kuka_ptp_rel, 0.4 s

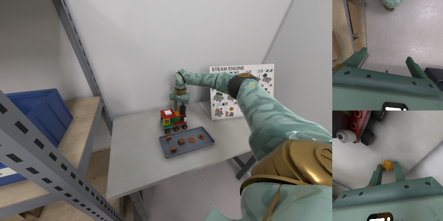R joints 112 61 -106 67 -113 97 -140, 581 -507 15, -1 0 -100, 91 42 -1, 31. L joints 75 140 -54 139 147 -99 94, 225 463 152, 0 -1 -100, -86 50 0, 110. Torso joints 182. Base. Head -42 36. Camera 205 -59 429, 60 -54 -59, -67 -74 0

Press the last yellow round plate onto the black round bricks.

R: PTP_REL {A1 7.44, A2 1.44, A3 -0.62, A4 3.35, A5 -3.58, A6 8.68, A7 4.46}
R: GRIP(0.3)
